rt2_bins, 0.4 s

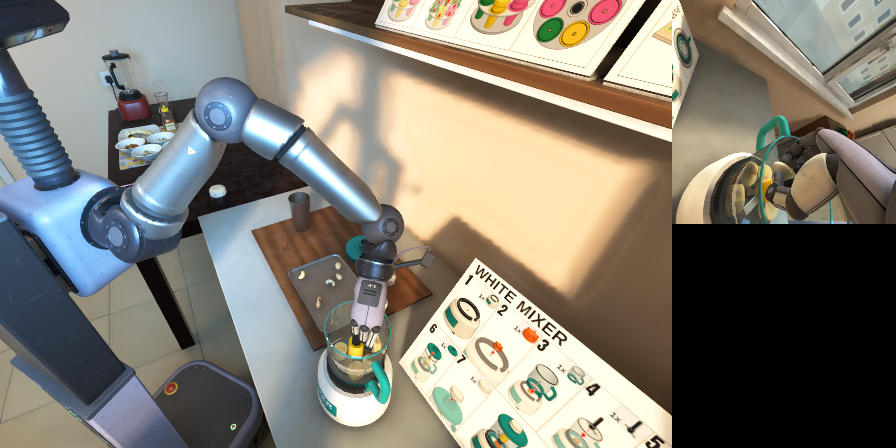R 135 -581 204, 0 0 -100, -99 -16 0, 3, tips 14 27 90, 15 48 91, 6 37 54, -8 35 48. Base. Camera -191 -677 726, 70 35 -62, 44 -90 -1

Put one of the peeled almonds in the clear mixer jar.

0 128 128 126 128 128 128 255 129 128 129 128 128 128 128 128 128 128 129 128 128 128 128
